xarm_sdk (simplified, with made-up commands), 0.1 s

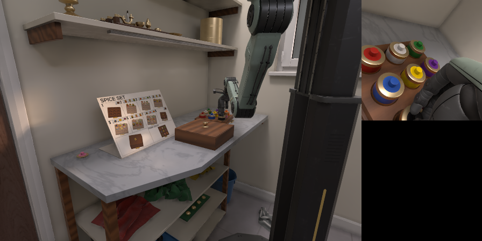R 173 -655 76, 0 0 -100, 13 -99 0, 6, tips 19 41 149, 31 65 149, 8 66 150, -14 52 67. Base. Camera 260 738 402, 15 -95 -27, -99 -15 0
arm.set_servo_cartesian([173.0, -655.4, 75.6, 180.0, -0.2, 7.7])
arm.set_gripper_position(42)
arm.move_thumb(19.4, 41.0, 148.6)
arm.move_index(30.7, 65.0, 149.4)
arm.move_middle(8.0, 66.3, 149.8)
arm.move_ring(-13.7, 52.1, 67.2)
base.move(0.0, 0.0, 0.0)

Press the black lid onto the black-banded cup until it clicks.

arm.set_servo_cartesian([172.9, -655.0, 72.9, 180.0, -0.1, 7.7])
arm.set_gripper_position(31)
arm.move_thumb(19.4, 40.4, 149.1)
arm.move_index(30.8, 65.1, 149.5)
arm.move_ring(-13.7, 52.2, 67.2)
